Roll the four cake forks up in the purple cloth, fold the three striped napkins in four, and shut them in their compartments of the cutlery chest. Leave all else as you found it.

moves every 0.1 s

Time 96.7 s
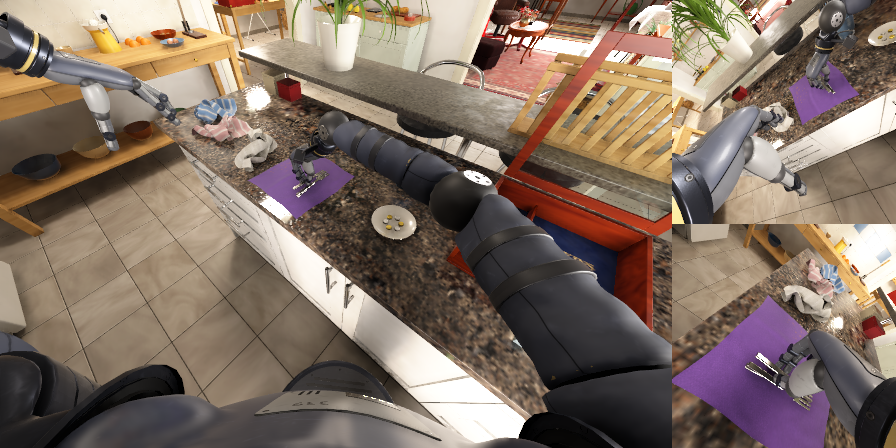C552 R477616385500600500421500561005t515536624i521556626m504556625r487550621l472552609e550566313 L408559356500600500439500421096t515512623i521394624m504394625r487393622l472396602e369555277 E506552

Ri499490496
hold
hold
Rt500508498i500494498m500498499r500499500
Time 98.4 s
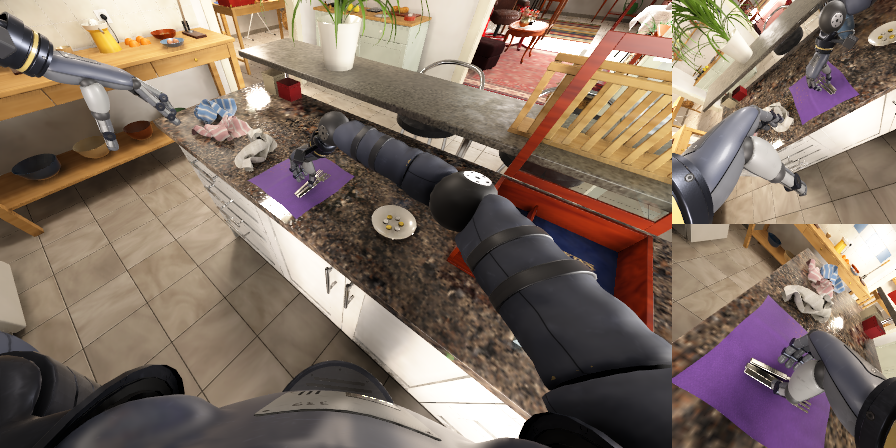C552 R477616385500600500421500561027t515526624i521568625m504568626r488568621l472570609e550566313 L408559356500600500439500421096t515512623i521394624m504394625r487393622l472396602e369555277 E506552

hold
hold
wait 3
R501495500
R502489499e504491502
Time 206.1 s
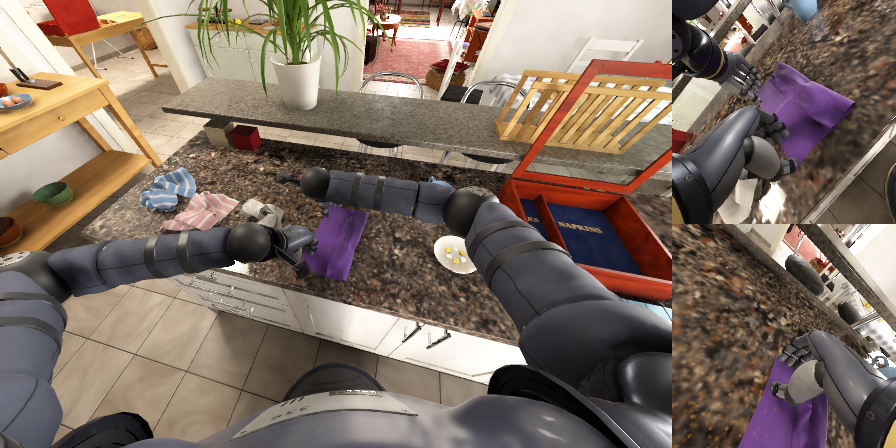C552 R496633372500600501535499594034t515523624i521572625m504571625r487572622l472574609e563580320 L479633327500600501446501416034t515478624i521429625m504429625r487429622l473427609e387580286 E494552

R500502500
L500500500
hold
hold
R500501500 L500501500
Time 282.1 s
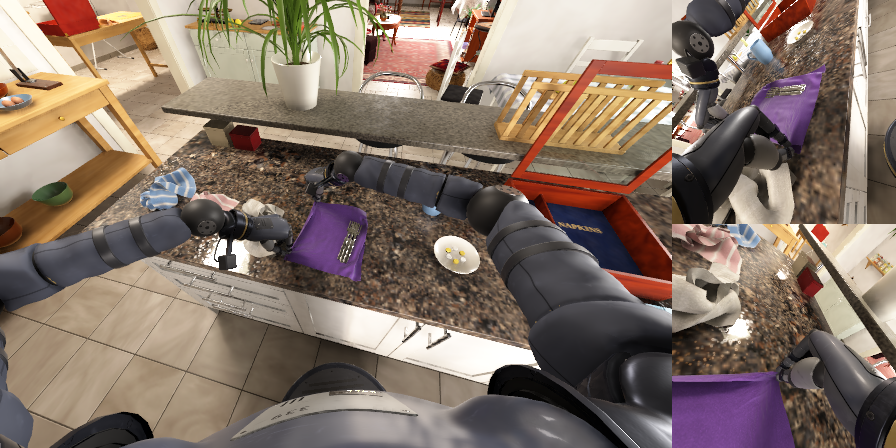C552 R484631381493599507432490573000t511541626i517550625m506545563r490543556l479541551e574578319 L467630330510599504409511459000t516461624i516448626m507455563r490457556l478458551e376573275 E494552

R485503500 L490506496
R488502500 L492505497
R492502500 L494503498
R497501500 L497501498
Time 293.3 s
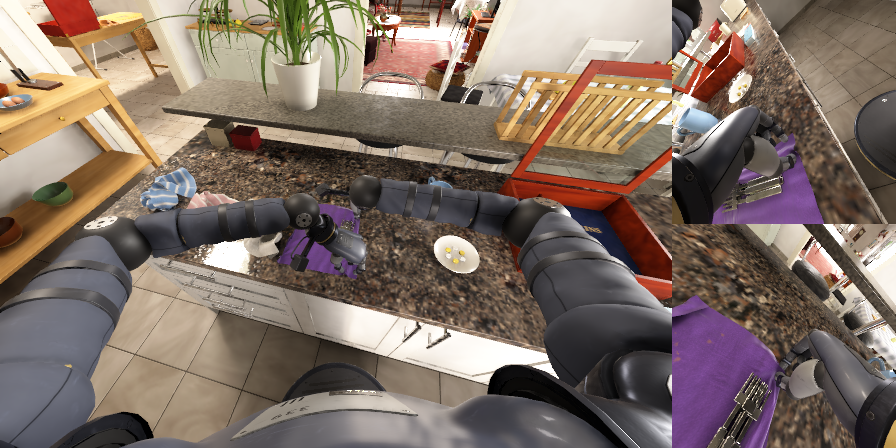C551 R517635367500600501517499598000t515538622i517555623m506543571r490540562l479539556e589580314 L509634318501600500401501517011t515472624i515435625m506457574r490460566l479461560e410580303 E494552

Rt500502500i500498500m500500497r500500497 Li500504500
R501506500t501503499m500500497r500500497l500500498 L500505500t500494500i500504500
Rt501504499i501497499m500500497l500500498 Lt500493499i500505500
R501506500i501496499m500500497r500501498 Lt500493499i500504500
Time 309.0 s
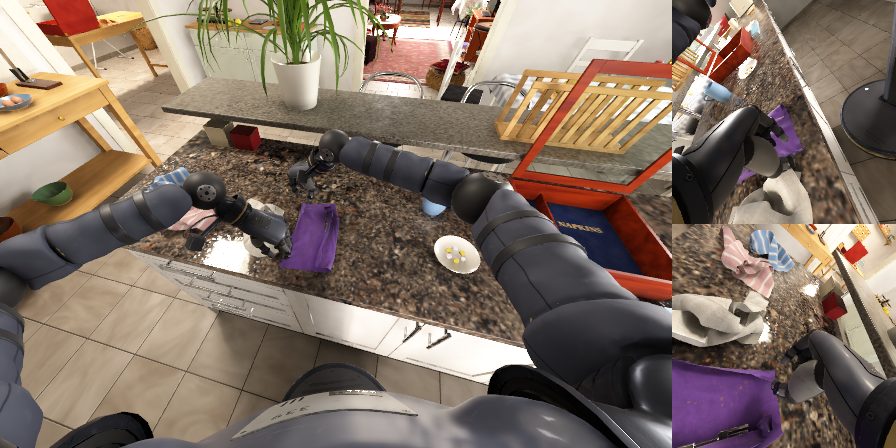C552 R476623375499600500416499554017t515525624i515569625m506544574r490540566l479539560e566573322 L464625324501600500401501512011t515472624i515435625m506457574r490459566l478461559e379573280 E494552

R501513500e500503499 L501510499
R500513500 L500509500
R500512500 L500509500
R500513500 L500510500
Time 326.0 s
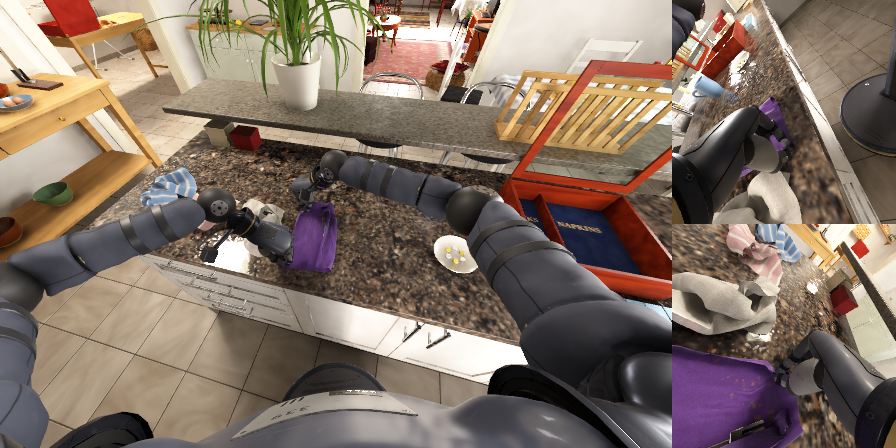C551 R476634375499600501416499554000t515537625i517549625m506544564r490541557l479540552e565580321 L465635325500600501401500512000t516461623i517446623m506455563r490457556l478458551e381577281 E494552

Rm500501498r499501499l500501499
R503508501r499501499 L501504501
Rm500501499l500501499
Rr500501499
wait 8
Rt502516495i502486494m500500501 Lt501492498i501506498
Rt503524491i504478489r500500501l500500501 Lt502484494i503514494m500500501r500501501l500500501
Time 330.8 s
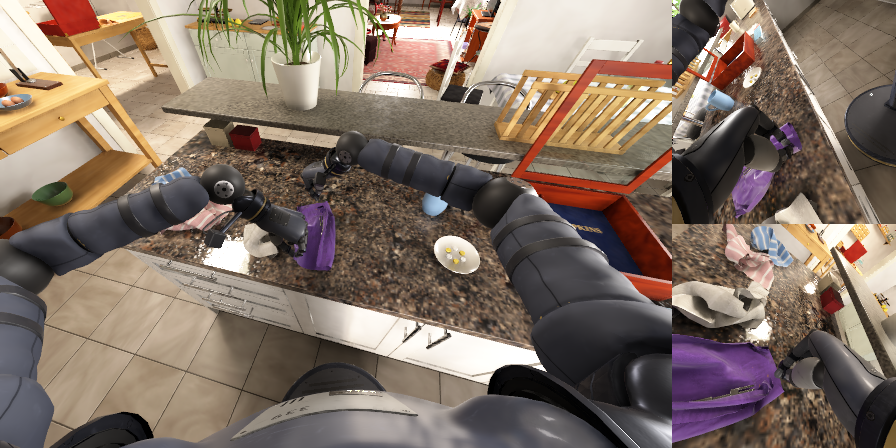C552 R486621373499600500416499554000t508547623i519540620m506546562r489543555l478542550e576574320 L476619322501600500401501512000t516459623i517446624m506455563r490457556l478458551e385572287 E494552

R507495499t505495502i500508503m500498505r501498504l501498504 L509494498
R507496499t505496502i501507503m500499506r500499504l501499504 L509494498
R508496498t504496502m500499505r500499503 L509494498e504495506
R508497498t504496501 L510495498
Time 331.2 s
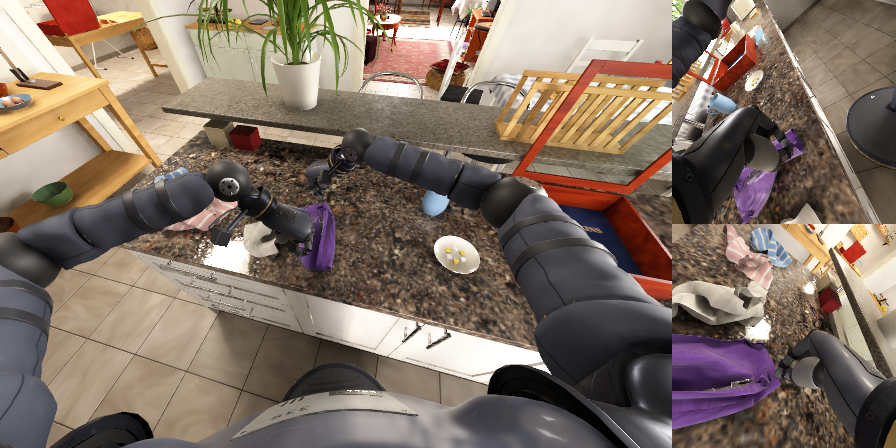C552 R489620372499600501416499554000t509548624i520541620m506545566r490541561l479540555e579574319 L480616321501600500401501512000t516459623i517446624m506455563r490457556l478458551e387571289 E494552

R508498498t503496501i501506503 L511497498
R508498498m500499502 L511497498
R509499498i501506503r500500499 L510498497
R509499498t502495502i502506503l500500499 L510498497
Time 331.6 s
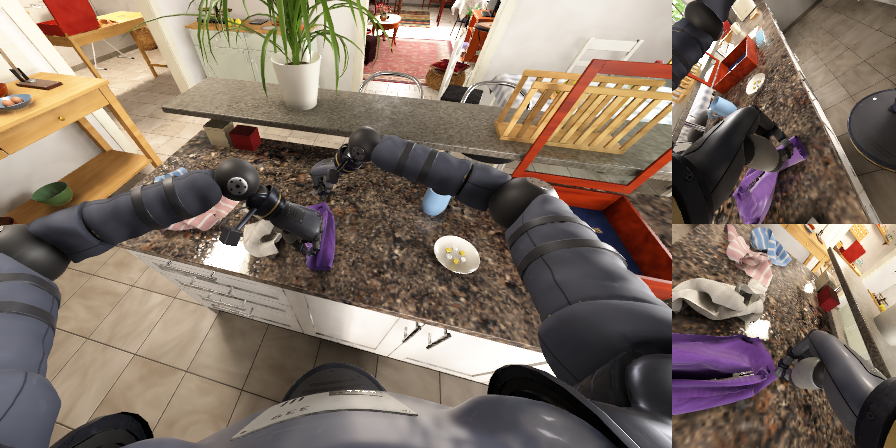C552 R492619371499600500416499554000t509548623i520542620m506544567r490541561l479540555e582573318 L484615320501600500401501512000t516459623i517446624m506455563r490457556l478458551e389571292 E494552

R508499498e508496498 L511498498
R508498499 L510498498
R507498499t501497501i501504501 L508499498
R504499499 L506499498
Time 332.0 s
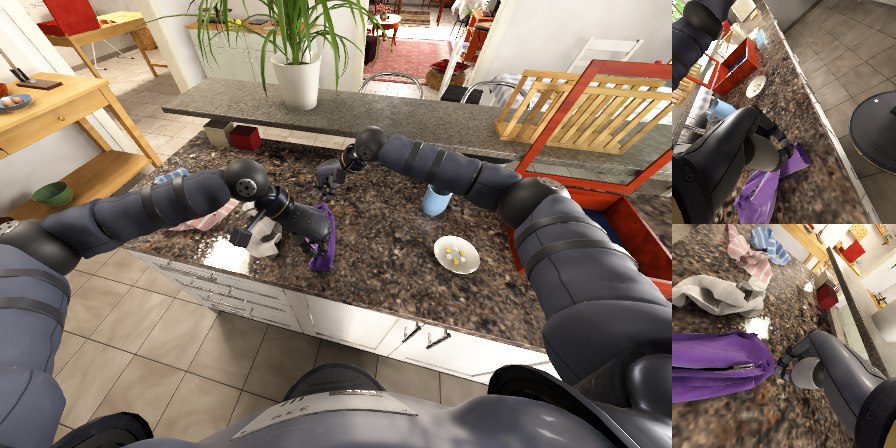C552 R496618371499600500416499554000t509546624i522545622m506544568r490541560l478540555e585572317 L488614319501600500401501512000t516459623i517446624m506455563r490457556l478458551e392571294 E494552

R502500499
L501500500
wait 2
Rt500497501
Rt500495502i500508503m500499504
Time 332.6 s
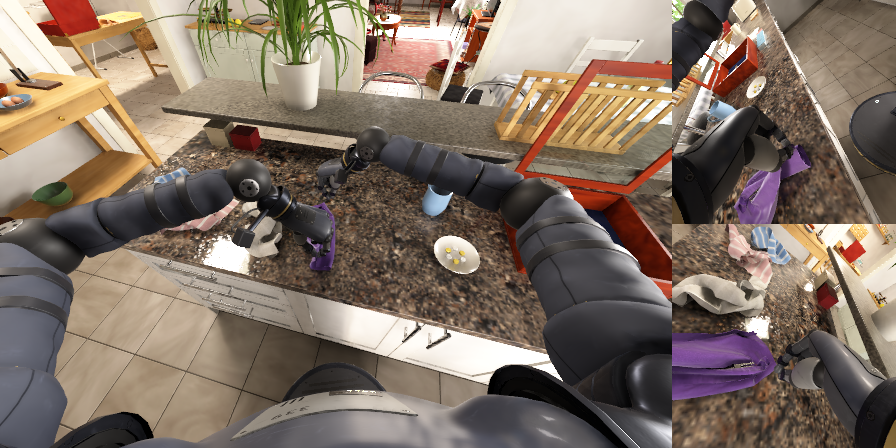C552 R496618371499600500416499554000t509544625i522547622m506544568r490541560l478540555e586572317 L489614319501600500401501512000t516459623i517446624m506455563r490457556l478458551e392571295 E494552

Rt501479502i500523505m499501522r500500501l501500501
Rt501467501i504544504m498519546r500500502
Rt501455496i504548499m499552552r500498503l500500502
Rt503465497i503535497m501555535r500498503
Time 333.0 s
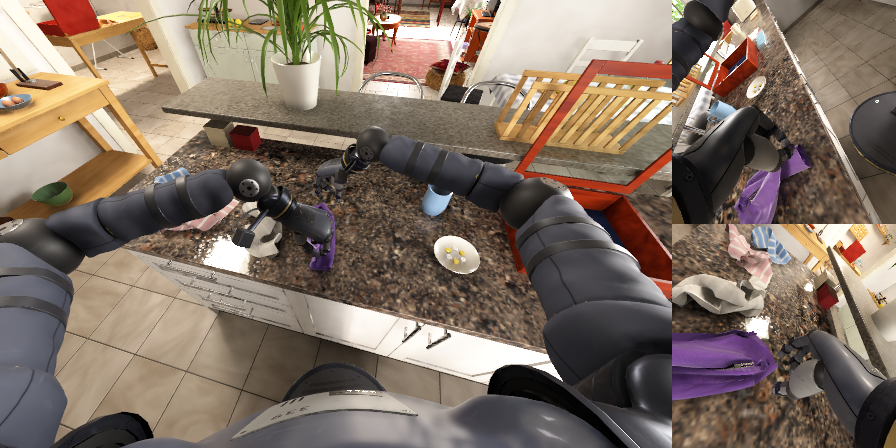C552 R496618371499600500416499554046t510513627i525588628m504560613r490541562l479540556e586572317 L489614319501600500401501512000t516459623i517446624m506455563r490457556l478458551e393571295 E494552

Rt503476496m502541512r500499503l500500502
Rt503488497i499506499m502520500
Rt502495498m500511499l500500502
Rt501498500m500506500r500501501
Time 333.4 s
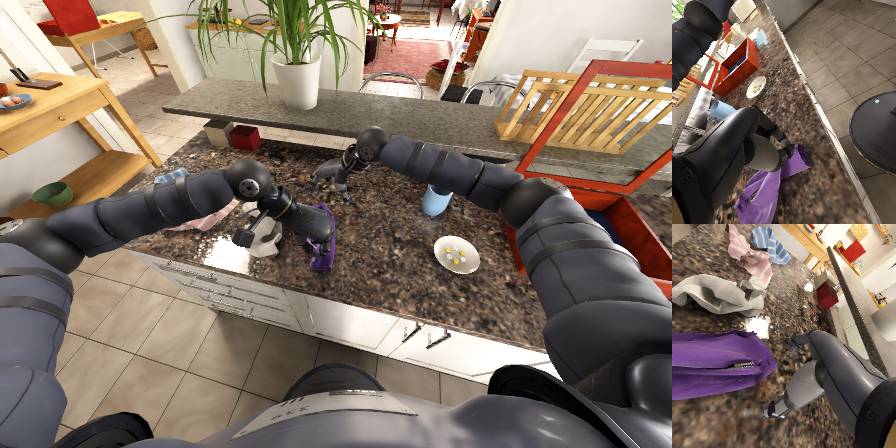C552 R496618371499600500416499554096t514489622i525606624m506604625r490539565l478540558e586572317 L489614319501600500401501512000t516459623i517446624m506455563r490457556l478458551e392571295 E494552

Ri499500500r500501501
Rt501500501l501499501
Rt501504502i499498501m500498500
R499500500t501511501i499490501m500490500 L498500500
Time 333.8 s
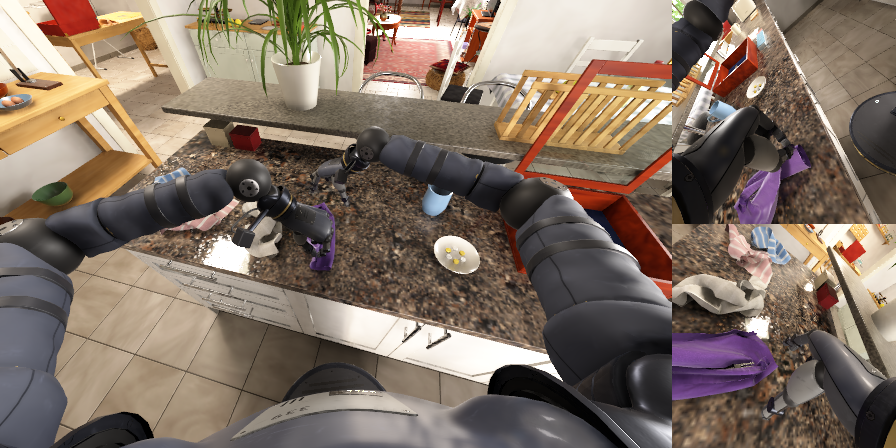C552 R496618371499600500416499554096t515489623i524605624m506606626r490540566l479539559e586572317 L489614319501600500401501512000t516459623i517446624m506455563r490457556l478458551e392571295 E494552

R497500500t500511501i499489501m500488500 L496501501
R495500500t500513500i500488500m500489500 L494503501
R493500501t500512500i500489500m500489500 L492504501
R492500501t500512500i500489500m500488500 L490504502
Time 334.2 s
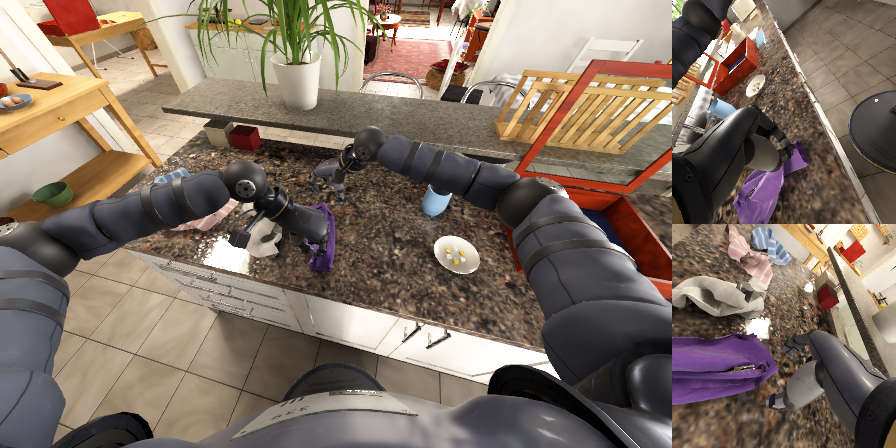C552 R494618371499600500416499554072t515504624i524590625m506592626r490540566l479539559e584572318 L487615320501600500401501512000t516459623i517446624m506455563r490457556l478458551e391572293 E494552

R492500501t500514500i500489500m500488500 L490503502500501500500
R492500501t500512500i500489500m500488500 L490503502
R492500500t500510500i500488500m500488500 L491504502
R492500500t500502500i500498500m500497500 L491505502
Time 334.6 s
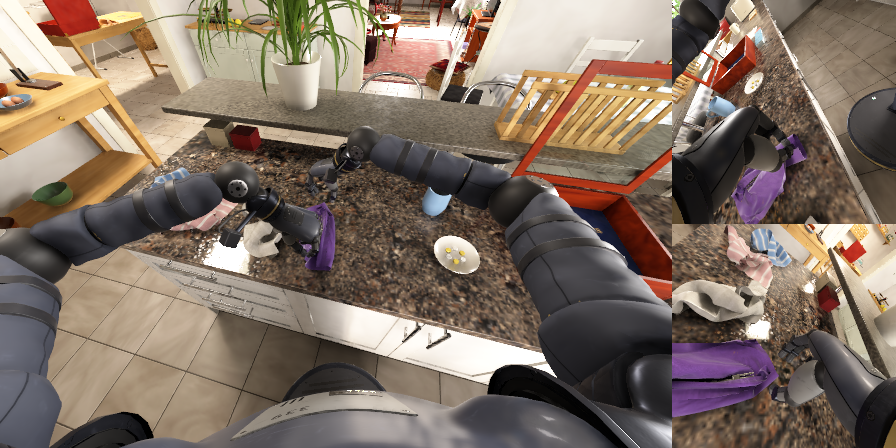C552 R491618371499600500416499554043t515519624i524576626m506577626r490540566l479539559e581573319 L483617321501600500401501513000t516459623i517446624m506455563r490457556l478458551e388572291 E494552

R492500501t500498500i500498500m500499500 L490505502
R493500501t500500499i500498500m500498500 L490504502
R492500500t501512498i499491499m500492498r500500498l500500499 L491505502
R492500500t500504500i500497500m500496500r500500501l500499500 L492506501
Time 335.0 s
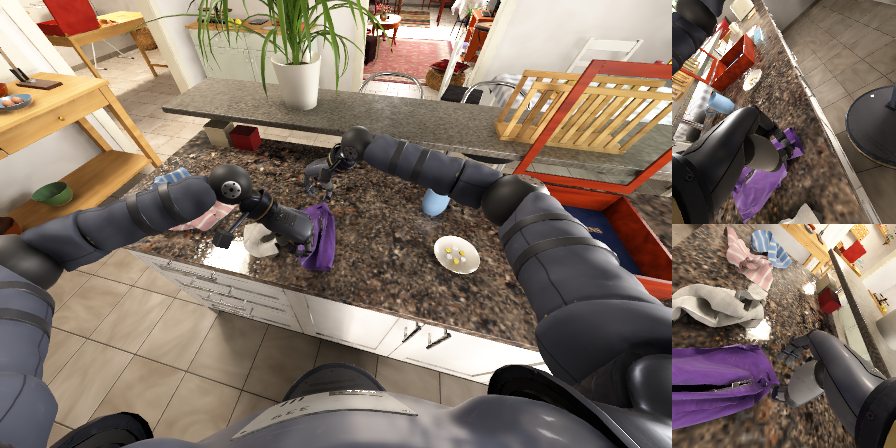C552 R487618372499600500416499554036t515521624i523572626m506573625r490540566l479539559e578573320 L479619322501600500401501513000t516459623i517446624m506455563r490457556l478458551e386573289 E494552

R492500501t501508499i500495499m500496499r500500499l500500499 L492506501
R492500501t500497501i501502500m500501501r500500501l500500501 L491506502
R492500501 L491506502
R493500501 L492506502
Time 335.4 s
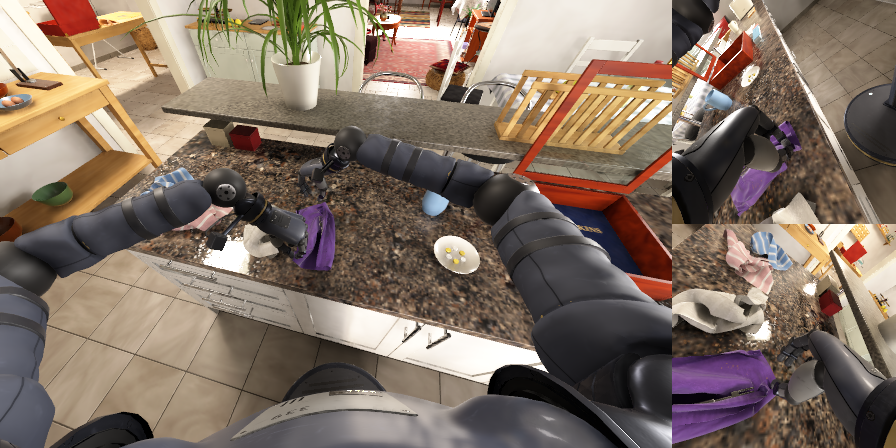C552 R484619372499600500416499554031t515524624i524570625m506571625r490540566l479539559e575573321 L475622322501600500401501513000t516459623i517446624m506455563r490457556l478458551e384574286 E494552

R493500501 L492507502
R492500500 L492507502
R492500500 L492507501
R492500501 L492507501e496498496
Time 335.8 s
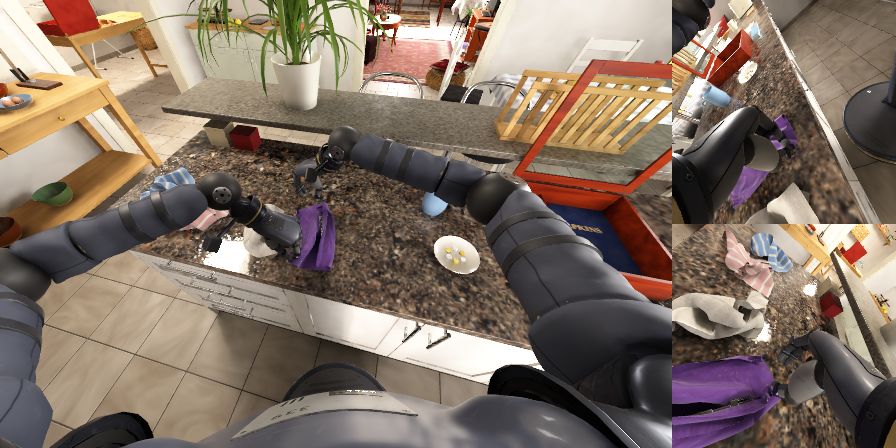C552 R481619372499600500416499554033t515523624i524571625m506571625r490540566l479539560e572573321 L471625323501600500401501513000t516459623i517446624m506455563r490457556l478458551e383575284 E494552

R492500501 L492507502
R493500501 L494505502
R495500500 L496504501
L497502501
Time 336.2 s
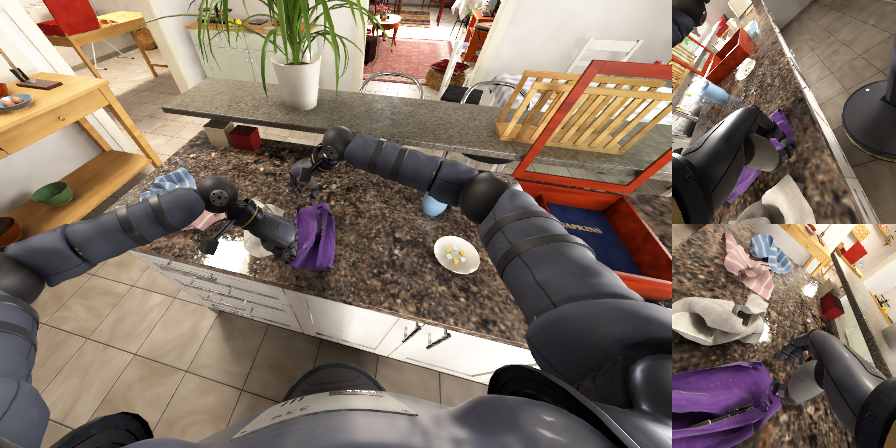C552 R478619373499600500416499554033t515523624i524571625m506571625r490540566l479539560e569573322 L469627324501600500401501513000t516459623i517446624m506455563r490457556l478458551e382575283 E494552

hold
R500500500
hold
Rt500502500i500499500m500498500
R499501499t500504499m500498499
R498502498501499500500t500501500i499500500m500499500
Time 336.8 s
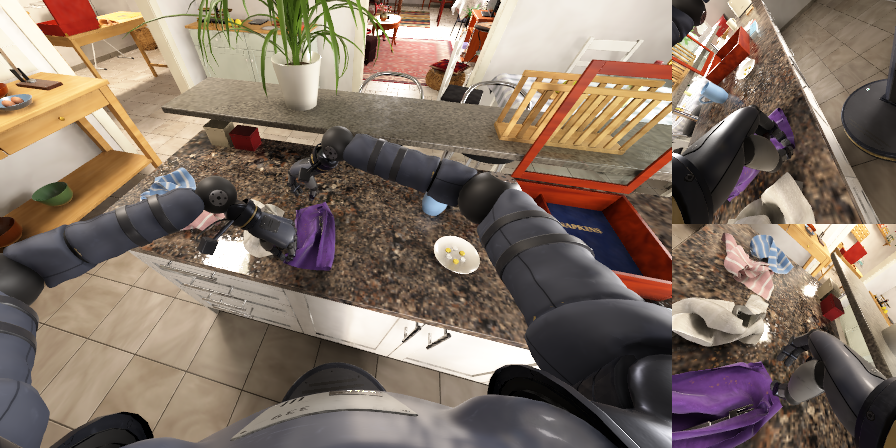C552 R477619373499600500416499554031t515524624i524571625m506570625r490540566l479539560e569573322 L468628324501600500401501513000t516459623i517446624m506455563r490457556l478458551e382575283 E494552

R496503497501498500500t500504499i499498500m500497499
R495504496500497500500t501514497i499493499m500493498r500500497l500500498
R495505496500497500500t502524493i499488497m500488496l501500497
R495506496500497500500t499496501i501500500m500502501r500500501l501500500
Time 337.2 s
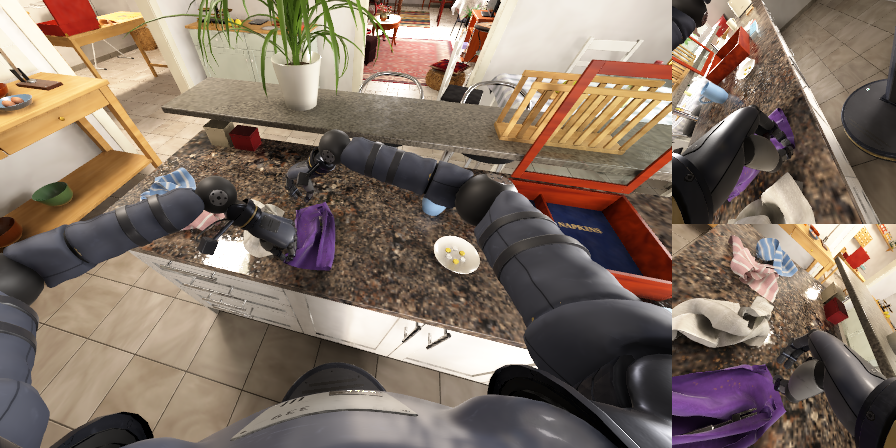C552 R475621371499600501414499551011t516537621i523564624m506563623r490540564l479539558e567574322 L468628324501600500401501513000t516459623i517446624m506455563r490457556l478458551e382575283 E494552

R494506495500497500500t499488503r500500502l500500502
R494505495500497500500l500500502
R494505496500497500500i500502501
R494505496500497500500
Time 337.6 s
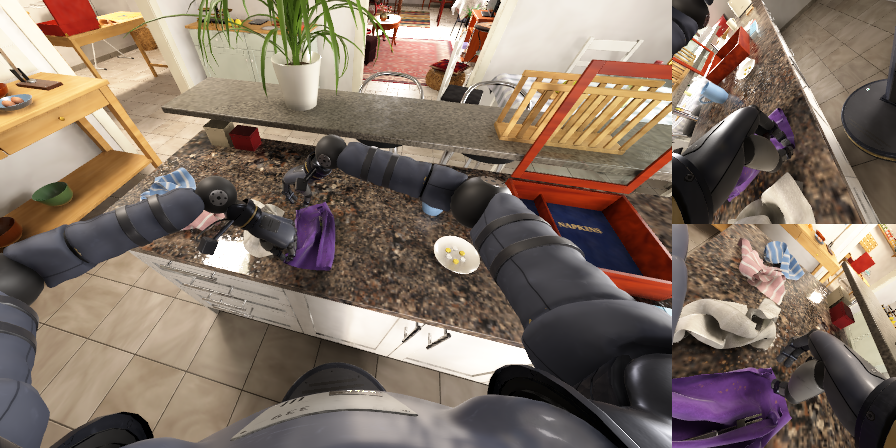C552 R473623369499600501412499547028t515526624i524568625m506568625r490540566l479539560e566576322 L468628324501600500401501513000t516459623i517446624m506455563r490457556l478458551e382575283 E494552

R494505495500496500500
R495506495500496500500
R495507496
R496507497500498500500
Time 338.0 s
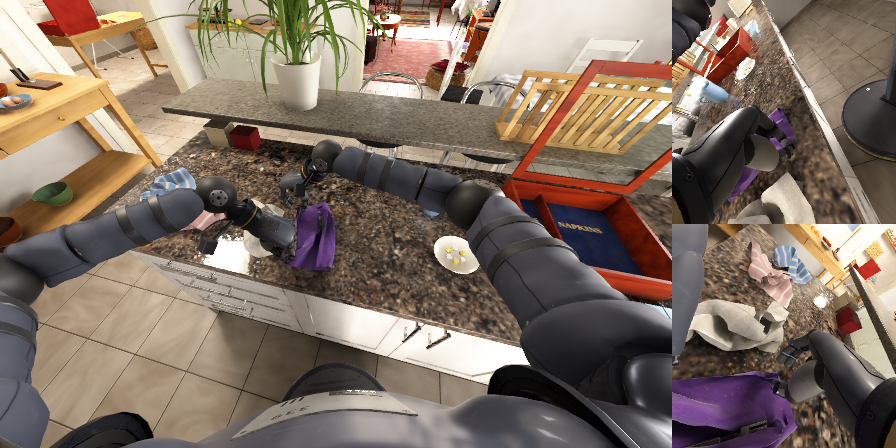C552 R470626368499600501410499543028t515525624i524568625m506569625r490540566l479539560e564577321 L468628324501600500401501513000t516459623i517446624m506455563r490457556l478458551e382575283 E494552

R497507498e498501500
R499508499e499501500
R500509500e500503499
R501509500
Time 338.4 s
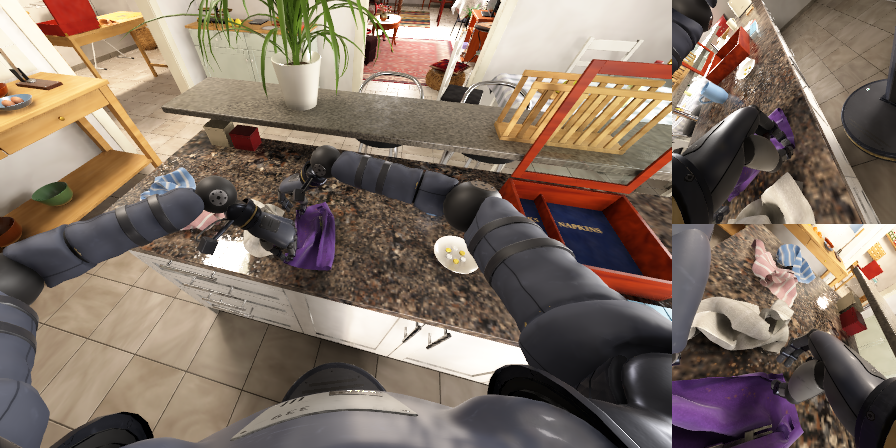C552 R469629367499600501409499541028t515525624i524568625m506569625r490540566l479539560e563578321 L468627324501600500401501513000t516459623i517446624m506455563r490457556l478458551e382575283 E494552

R501509500
R500509500
R500508500
R500506500
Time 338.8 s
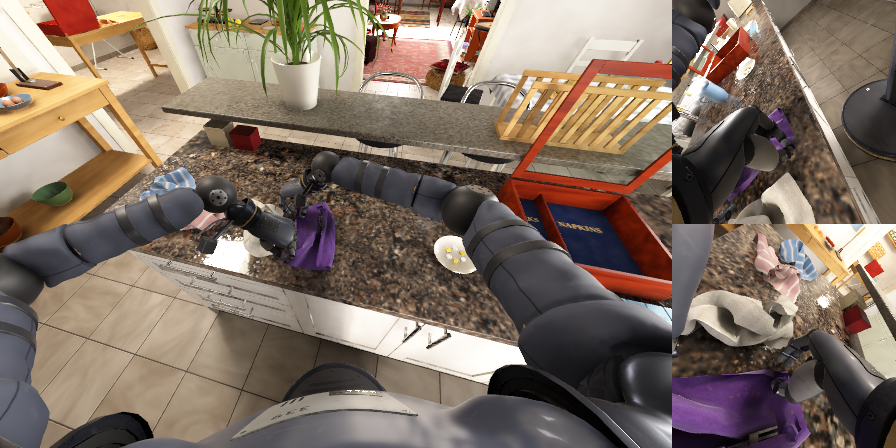C552 R470633367499600501409499542028t515525624i524568625m506569625r490540566l479539560e563580321 L468627324501600500401501513000t516459623i517446624m506455563r490457556l478458551e382575283 E494552

hold
R500501499
hold
hold
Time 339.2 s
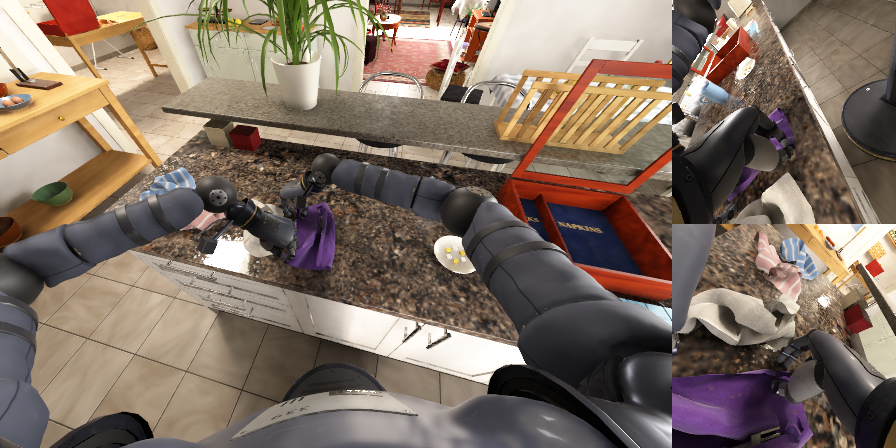C552 R470634367499600501409499542028t515525624i524568625m506569625r490540566l479539560e563580320 L468627324501600500401501513000t516459623i517446624m506455563r490457556l478458551e382575283 E494552

hold
R500501500
R500503500
R500504500
R500505500
hold
R500506500t500501500
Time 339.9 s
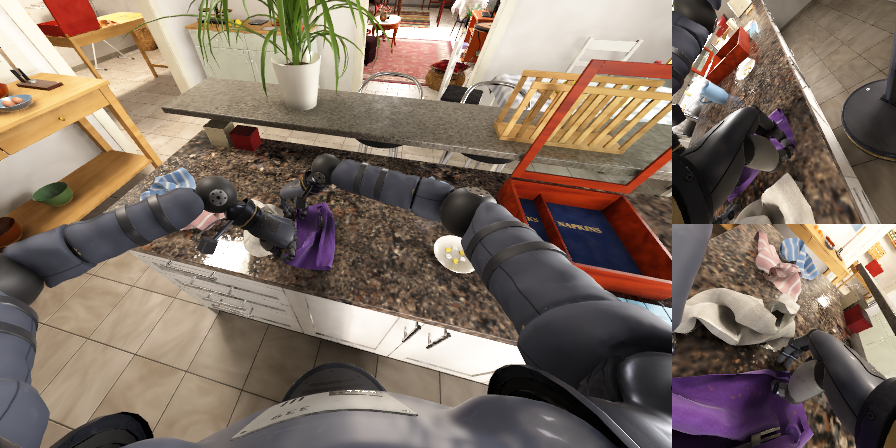C552 R469634367499600501409499542029t515525624i524568625m506569625r490540566l479539560e562581321 L468627324501600500401501513000t516459623i517446624m506455563r490457556l478458551e382575283 E494552

hold
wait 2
Rt500505500i500495500m500495500
R501505500
Ri500494500m500495500
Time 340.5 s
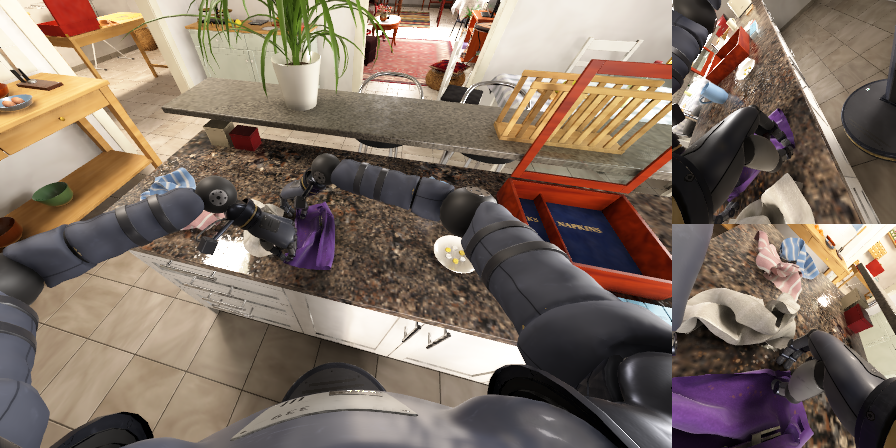C551 R469634367500600501409499542023t515526625i524564626m506564625r490540566l479539560e562580321 L468627324501600500401501513000t516459623i517446624m506455563r490457556l478458551e382575283 E494552

Rt500505500i500494500m500495500
Rt500506500i500494500m500495500
Ri500494500m500495500
Rt500507500i500494500m500495500
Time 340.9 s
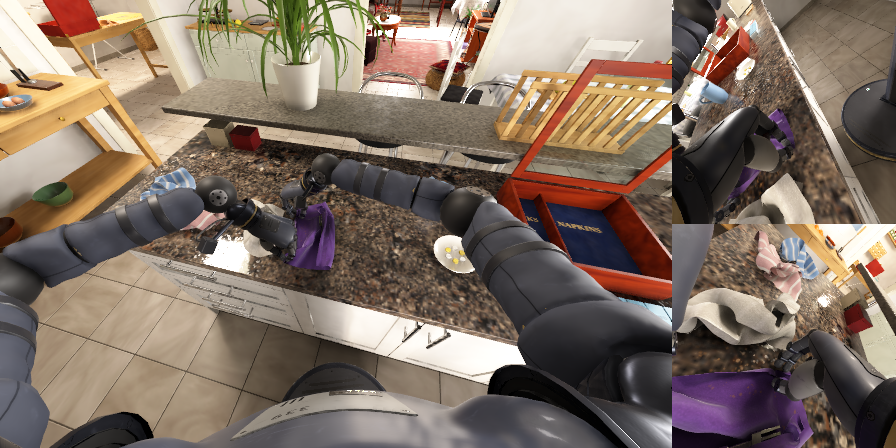C551 R469634367499600501409499542014t515529625i524557626m506559625r490540566l479539560e562580321 L468627324501600500401501513000t516459623i517446624m506455563r490457556l478458551e382575283 E494552

Rt500508500i500494500m500495500
Ri500494500m500495500
Rt500509499i500494499m500494500
Rt501510499i500494499m500494500
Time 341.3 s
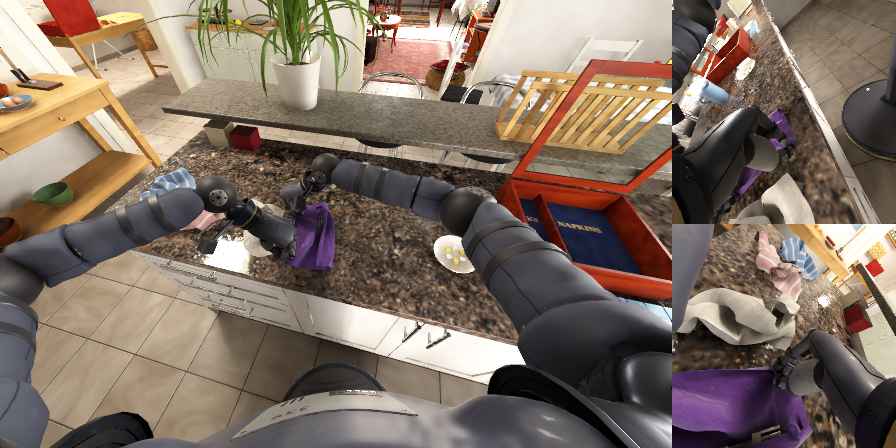C551 R469634367499600501409499542002t514534625i524550626m506552626r490540566l479539560e562580321 L468627324501600500401501513000t516459623i517446624m506455563r490457556l478458551e382575283 E494552

Rt501510499m500494500
Rt501509499m500495499
Rt501509499m500496499
Rt501510497i499497499m500497498
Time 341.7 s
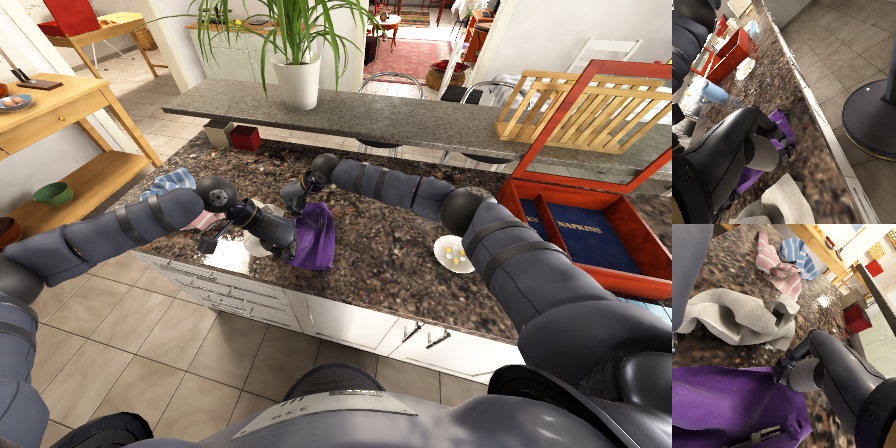C551 R469634367499600501409499542000t514537626i524548625m507550627r490540566l479539560e562580321 L468627324501600500401501513000t516459623i517446624m506455563r490457556l478458551e382575283 E494552

Rt501515495i498495498m499494497r500500497l500500498
Rt502517494i498494498m499493496l501500497
Rr500500497
Rr500500497l501501497
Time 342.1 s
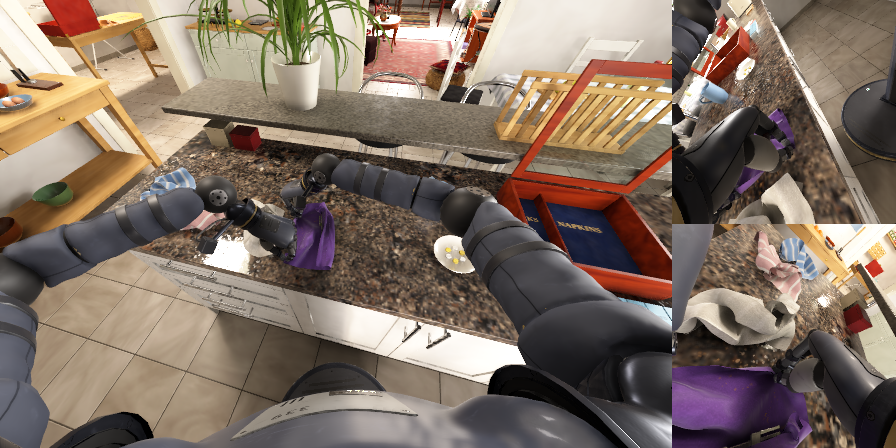C551 R469634367499600501409499542000t514537626i524546624m507550626r490540563l479539557e562580321 L468627324501600500401501513000t516459623i517446624m506455563r490457556l478458551e382575283 E494552

Rr500500497
Rl500500498
Rr500500497l500500498
Rl500500498
Rr500501497l500501498
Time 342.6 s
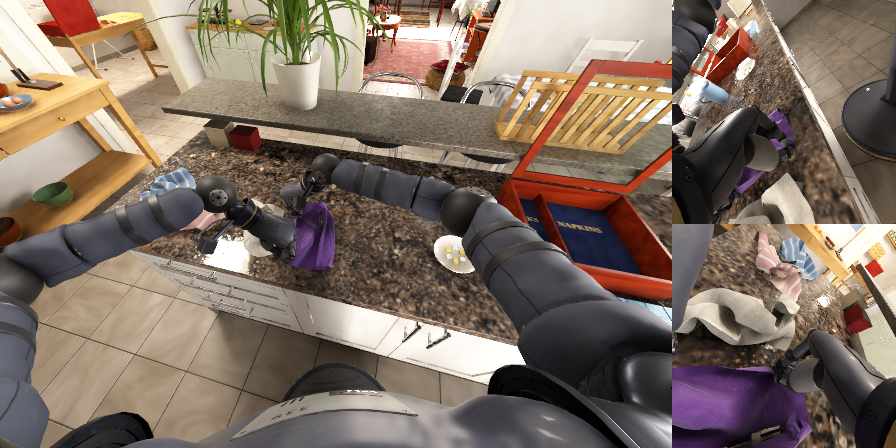C551 R469634367499600501409499542000t514537626i524546624m507550626r490540559l479540554e562580321 L468627324501600500401501513000t516459623i517446624m506455563r490457556l478458551e382575283 E494552

Rl500501498
hold
Rr499501499
Rl500501499
hold
Rr500501499
hold
Rr500501499
Rr500501499
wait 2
Rt502519494i497494498m499492496
Rt503528489i496490496m498488493r500500501l500500501
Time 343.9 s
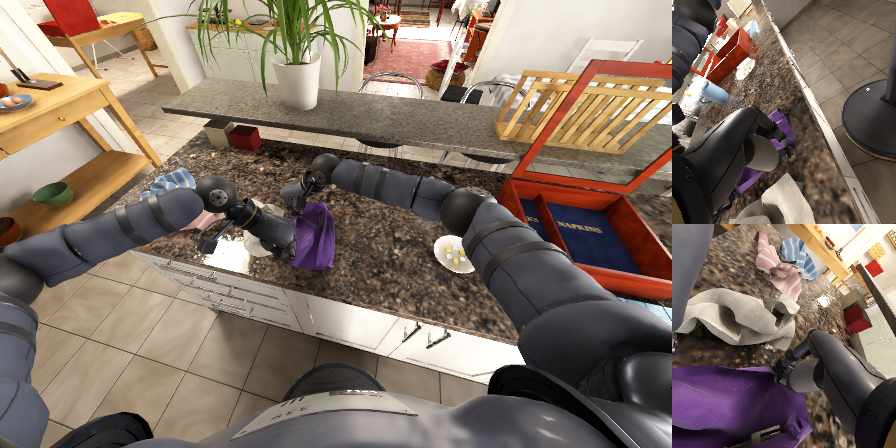C551 R469634367499600501409499542000t514537626i524546624m507550626r490543556l478542551e562581321 L468627324501600500401501513000t516459623i517446624m506455563r490457556l478458551e382575283 E494552

Rt504534485i495488494m498485491
hold
Rr500500499l500500499
R500504501i496489495
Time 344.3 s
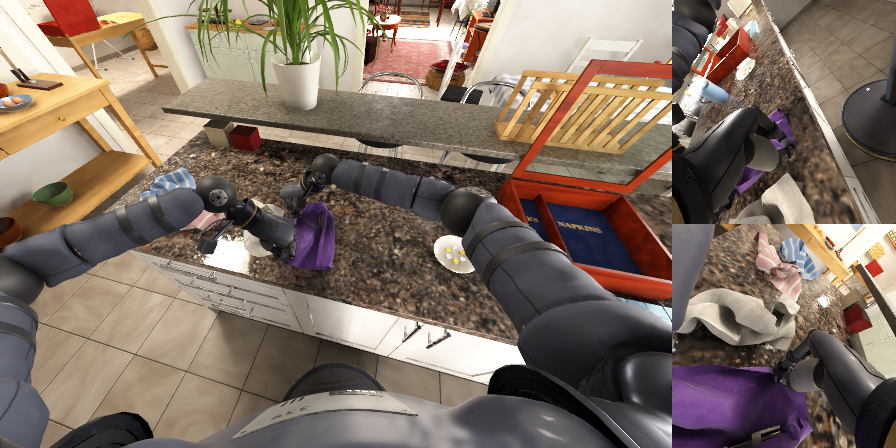C551 R469634367499600501409499542000t513538626i522545624m506549626r490543557l478542552e562581321 L468627324501600500401501513000t516459623i517446624m506455563r490457556l478458551e382575283 E494552

R501503502m498485491
R502501502
R502500502
R502498502
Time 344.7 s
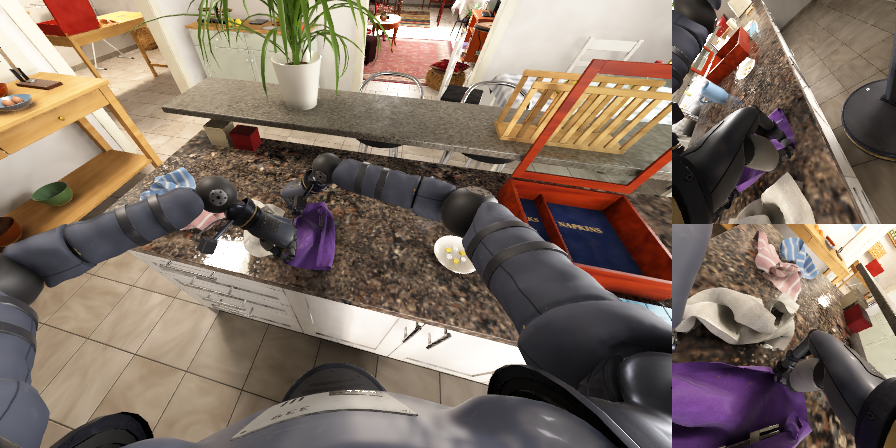C552 R470634367499600501409499542000t514538626i523545624m507549626r490543556l478542551e563580320 L468627324501600500401501513000t516459623i517446624m506455563r490457556l478458551e382575283 E494552

R502495502
R502493501
R502493501
R502493501
